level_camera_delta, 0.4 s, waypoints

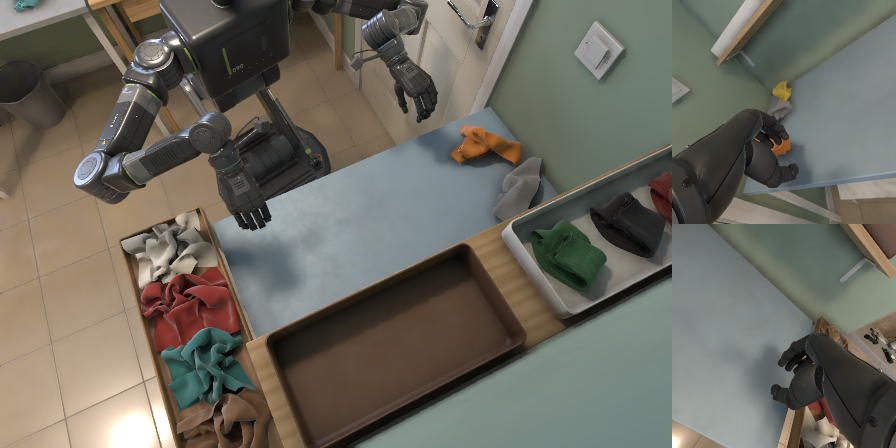R -205 885 416, 2 100 -3, 49 -4 -87, 30, tips 15 24 124, 21 69 125, 4 69 125, -12 70 122, -28 72 110. L 178 905 708, 19 96 -22, -62 29 73, 40, tips 15 -19 124, 21 -75 125, 4 -74 125, -12 -75 122, -28 -77 109. Base. Camera 1043, -3 92 40, 100 3 0

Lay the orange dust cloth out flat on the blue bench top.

R500500500500500500500t500500500i500500500m500500500r500500500l500500500 L634565569475508480501t500500500i500500500m500500500r500500500l500500500 B500500500
